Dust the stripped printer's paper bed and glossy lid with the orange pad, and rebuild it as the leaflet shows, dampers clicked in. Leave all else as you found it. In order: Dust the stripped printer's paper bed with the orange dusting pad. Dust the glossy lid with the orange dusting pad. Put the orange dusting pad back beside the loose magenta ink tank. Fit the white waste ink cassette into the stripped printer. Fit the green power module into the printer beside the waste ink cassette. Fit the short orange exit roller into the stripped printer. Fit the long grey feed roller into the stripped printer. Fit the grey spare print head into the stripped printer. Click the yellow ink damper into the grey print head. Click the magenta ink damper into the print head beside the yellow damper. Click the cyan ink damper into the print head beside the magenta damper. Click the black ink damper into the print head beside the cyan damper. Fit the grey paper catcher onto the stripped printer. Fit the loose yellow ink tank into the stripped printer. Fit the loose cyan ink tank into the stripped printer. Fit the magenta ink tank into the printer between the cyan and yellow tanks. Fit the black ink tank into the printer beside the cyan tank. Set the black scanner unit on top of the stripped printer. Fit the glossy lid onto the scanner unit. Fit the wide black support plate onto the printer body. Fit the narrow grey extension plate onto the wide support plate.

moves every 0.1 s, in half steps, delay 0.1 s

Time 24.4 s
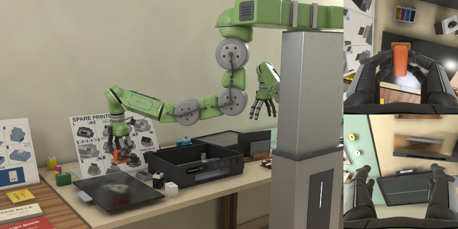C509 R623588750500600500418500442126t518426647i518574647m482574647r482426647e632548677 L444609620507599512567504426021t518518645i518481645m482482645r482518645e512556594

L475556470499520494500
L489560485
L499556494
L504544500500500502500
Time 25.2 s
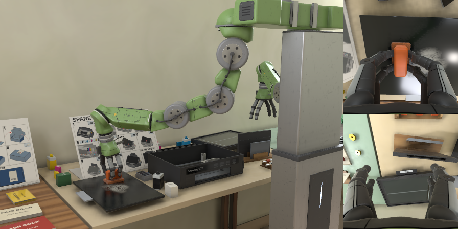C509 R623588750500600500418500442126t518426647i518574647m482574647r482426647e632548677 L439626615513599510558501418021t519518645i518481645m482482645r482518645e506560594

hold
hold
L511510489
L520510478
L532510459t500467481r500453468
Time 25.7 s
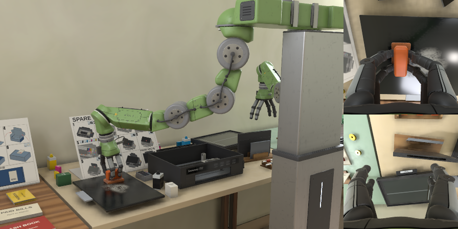C509 R623588750500600500418500442126t518426647i518574647m482574647r482426647e632548677 L440626614512599510558501418021t519518645i518481645m482482645r482518645e508560593

L541510448
L546508440
L548508442
L546508442
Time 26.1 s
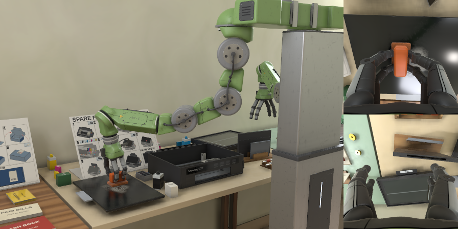C509 R623588750500600500418500442126t518426647i518574647m482574647r482426647e632548677 L447626604512599510558501418021t519518645i518481645m482482645r482518645e517564588

L546508442
L546508442
L545508444
L544508442
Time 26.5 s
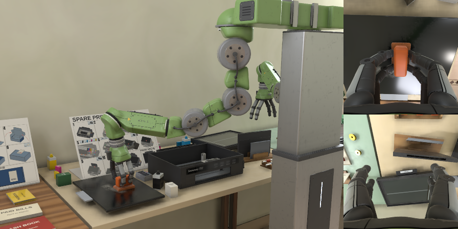C509 R623588750500600500418500442126t518426647i518574647m482574647r482426647e632548677 L455626593512599510558501418021t519518645i518481645m482482645r482518645e525566584

L536508441
L511508445
L484508452
L461508462
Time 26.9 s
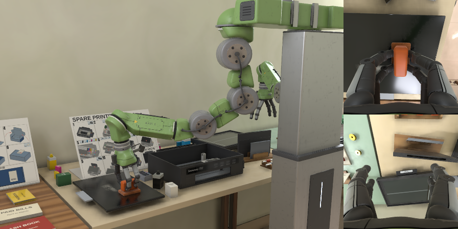C509 R623588750500600500418500442126t518426647i518574647m482574647r482426647e632548677 L459626584512599510558501418021t519518645i518481645m482482645r482518645e528566582

L452508477
L451508506
L457508534
L461508551
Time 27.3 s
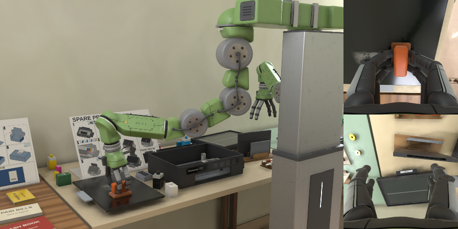C509 R623588750500600500418500442126t518426647i518574647m482574647r482426647e632548677 L449626580513599510558500419021t519518645i518482645m482482645r482518645e517563581

L463508557
L463508557
L463508557
L463508557
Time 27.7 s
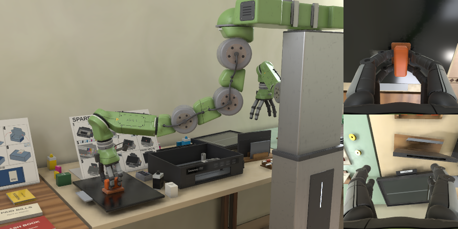C509 R623588750500600500418500442126t518426647i518574647m482574647r482426647e632548677 L441626591513599509558500418021t519518645i518482645m482482645r482518645e508560585

L463508557
L465508555
L465506555
L472500544
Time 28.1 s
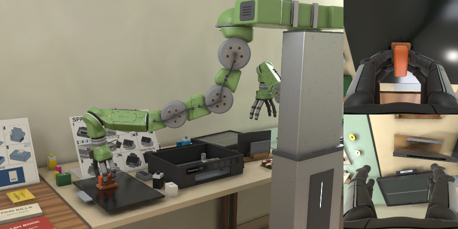C509 R623588750500600500418500442126t518426647i518574647m482574647r482426647e632548677 L433626602513599509558500418021t519518645i518482645m482482645r482518645e500556590

L481488532
L493460515
L499428506
L502404500
